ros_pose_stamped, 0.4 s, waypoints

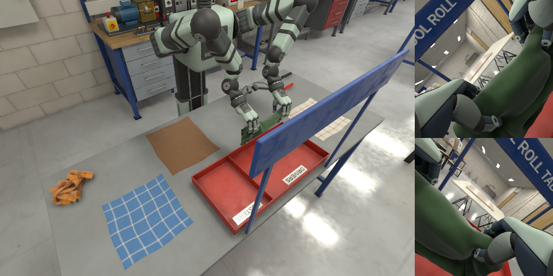R 493 -62 170, 30 10 -95, 95 -14 28, 10, tips 10 23 104, 17 49 106, 3 43 106, -10 38 102. L 499 92 166, 27 -10 -96, -95 14 -28, 22, tips 13 -9 105, 17 -48 105, 3 -40 106, -11 -40 103. Base. Camera 901 -571 770, -57 39 -72, 57 82 -1
right_pose: {position: {x: 0.4927, y: -0.0616, z: 0.1696}, orientation: {x: 0.740, y: 0.654, z: 0.148, w: 0.062}}
right_gripper: {position: 0.0100}
right_thumb: {thumb_x: 0.0095, thumb_y: 0.0235, thumb_z: 0.1044}
right_index: {index_x: 0.0173, index_y: 0.0487, index_z: 0.1061}
right_middle: {middle_x: 0.0033, middle_y: 0.0434, middle_z: 0.1060}
right_ring: {ring_x: -0.0104, ring_y: 0.0382, ring_z: 0.1019}
left_pose: {position: {x: 0.4989, y: 0.0920, z: 0.1655}, orientation: {x: -0.645, y: 0.751, z: -0.128, w: 0.068}}
left_gripper: {position: 0.0224}
left_thumb: {thumb_x: 0.0135, thumb_y: -0.0092, thumb_z: 0.1046}
left_index: {index_x: 0.0174, index_y: -0.0482, index_z: 0.1047}
left_middle: {middle_x: 0.0031, middle_y: -0.0401, middle_z: 0.1062}
left_ring: {ring_x: -0.0109, ring_y: -0.0399, ring_z: 0.1028}
base: {forward: 0.0000, left: 0.0000, turn_left: 0.000}

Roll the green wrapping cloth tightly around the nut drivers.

right_pose: {position: {x: 0.5495, y: -0.0644, z: 0.1720}, orientation: {x: 0.735, y: 0.651, z: 0.170, w: 0.080}}
right_gripper: {position: 0.0002}
right_thumb: {thumb_x: 0.0134, thumb_y: 0.0382, thumb_z: 0.1006}
right_index: {index_x: 0.0168, index_y: 0.0386, index_z: 0.1031}
right_middle: {middle_x: 0.0038, middle_y: 0.0376, middle_z: 0.1031}
right_ring: {ring_x: -0.0100, ring_y: 0.0386, ring_z: 0.1018}
left_pose: {position: {x: 0.5555, y: 0.0895, z: 0.1690}, orientation: {x: -0.641, y: 0.747, z: -0.150, w: 0.090}}
left_gripper: {position: 0.0077}
left_thumb: {thumb_x: 0.0136, thumb_y: -0.0269, thumb_z: 0.1025}
left_index: {index_x: 0.0172, index_y: -0.0421, index_z: 0.1028}
left_middle: {middle_x: 0.0037, middle_y: -0.0344, middle_z: 0.1036}
left_ring: {ring_x: -0.0106, ring_y: -0.0391, ring_z: 0.1022}
base: {forward: -0.0001, left: 0.0002, turn_left: 0.000}
